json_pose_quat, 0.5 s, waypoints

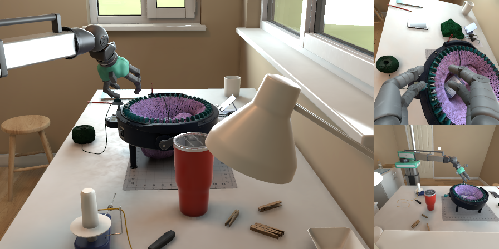R 581 874 227, 25 61 -75, 96 -9 25, 48, tips 18 -32 147, 18 32 147, -18 32 147, -18 -32 147. Camera 736 -436 580, 3 94 -34, 100 -3 0
{"arm": {"position": [0.581, 0.874, 0.227], "rotation": [0.137, -0.665, -0.659, -0.324], "gripper": 0.048, "thumb": [0.018, -0.032, 0.147], "index": [0.018, 0.032, 0.147], "middle": [-0.018, 0.032, 0.147], "ring": [-0.018, -0.032, 0.147]}}

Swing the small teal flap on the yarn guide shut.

{"arm": {"position": [0.582, 0.865, 0.218], "rotation": [0.126, -0.672, -0.666, -0.298]}}
